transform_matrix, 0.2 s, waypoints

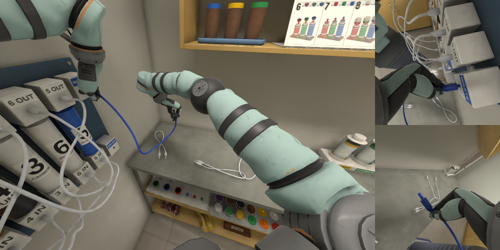R 566 -187 1166, -4 2 -100, -37 -93 0, 0, tips 13 35 105, 14 45 106, 6 38 52. L 537 73 1351, 74 9 -67, 67 -27 69, 0, tips 7 -34 104, 17 -43 106, 4 -42 106. Base. Head -24 36. Camera 87 -37 1509, 72 -33 -61, -41 -91 1
right matrix: 0.929 -0.367 -0.040 0.566 -0.367 -0.930 0.016 -0.187 -0.044 0.000 -0.999 1.166; gripper: 0.000; thumb: 0.013 0.035 0.105; index: 0.014 0.045 0.106; middle: 0.006 0.038 0.052
left matrix: 0.118 0.667 0.736 0.537 0.958 -0.271 0.092 0.073 0.261 0.694 -0.671 1.351; gripper: 0.000; thumb: 0.007 -0.034 0.104; index: 0.017 -0.043 0.106; middle: 0.004 -0.042 0.106
base: 0.000 0.000 0.000
head: -0.419 0.627

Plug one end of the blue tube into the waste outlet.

right matrix: 0.929 -0.367 -0.041 0.566 -0.366 -0.930 0.015 -0.186 -0.043 0.001 -0.999 1.166; thumb: 0.014 0.049 0.100; index: 0.017 0.029 0.100
left matrix: 0.118 0.668 0.735 0.539 0.960 -0.265 0.087 0.075 0.253 0.695 -0.672 1.352; thumb: 0.015 -0.058 0.092; index: 0.015 -0.022 0.095; middle: 0.004 -0.032 0.100
